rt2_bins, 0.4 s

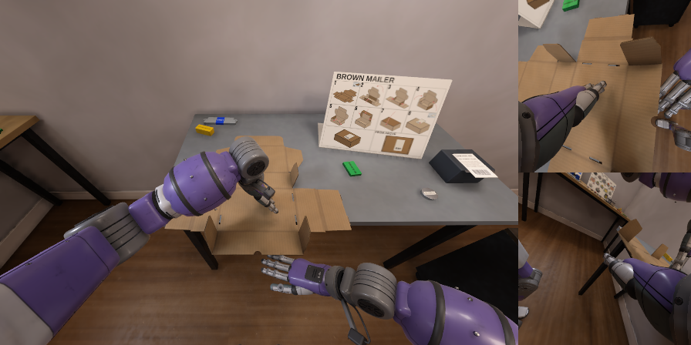R 240 -101 778, 3 7 -100, 44 89 8, 28, tips 55 104 74, 26 142 100, 4 152 105, -17 144 98. L 395 31 874, -39 41 -82, -58 59 57, 29, tips 55 -104 75, 27 -143 97, 4 -153 102, -18 -145 97. Base. Head 0 49. Camera 136 0 1370, 66 0 -75, 0 -100 0

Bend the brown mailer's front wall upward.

0 155 128 175 128 128 128 180 128 128 128 128 128 128 128 128 128 127 127 129 128 128 128 128 128 128 181 128 128 128 128 128 128 129 128 128 128 128 128 128 128 128 128 128
